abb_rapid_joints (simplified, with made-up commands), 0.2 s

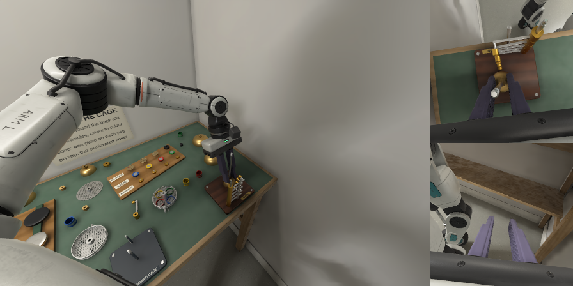R joints -12 59 -43 95 -44 41 -124, 243 -161 702, 13 88 -46, 99 -14 0, 30. L joints 103 28 -120 80 126 -65 98, 493 106 915, -17 -28 -95, -86 50 0, 23. Torso joints 382. Base. Camera 149 31 1361, 72 28 -64, 36 -93 0
T_ROB_R: MoveAbsJ [-11.7,58.6,-42.8,94.7,-43.6,40.7,-124.5], v10, fine, tool0;
T_ROB_R: g_MoveTo 29.9;
T_ROB_L: MoveAbsJ [103.1,27.9,-119.7,80.4,126.5,-65.3,98.4], v10, fine, tool0;
T_ROB_L: g_MoveTo 23.1;
Set_torso [382.0];
Set_base [0.0,0.0,0.0];

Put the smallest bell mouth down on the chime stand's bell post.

T_ROB_L: MoveAbsJ [103.0,27.9,-119.8,80.5,126.4,-65.2,98.4], v10, fine, tool0;
T_ROB_L: g_MoveTo 27.2;
Set_base [-0.1,0.0,0.0];
